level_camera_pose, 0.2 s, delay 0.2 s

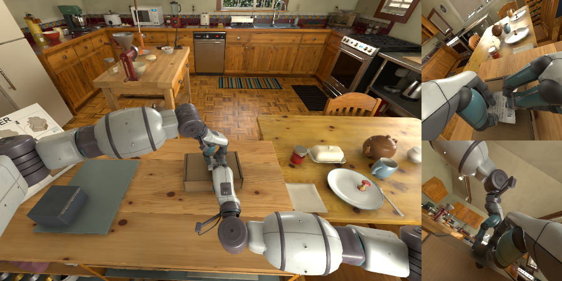R 30 540 447, -4 51 86, -2 -86 51, 0, tips 22 44 153, 29 62 154, 6 61 154. L 13 554 513, -11 99 0, -83 -9 -55, 20, tips 20 -36 153, 29 -75 153, 5 -78 154. Base. Head 9 41. Camera 649, 0 66 75, 100 0 0
R507635362496551586498414551000t500500500i500500500m500500500 L503639378489599500417491445020t500500500i500500500m500500500 B500500500 E500500

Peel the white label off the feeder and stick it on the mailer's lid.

R508635362t501510497i500493497m500498499 L502642377488599499417489445014t502491499i501499501m501501500
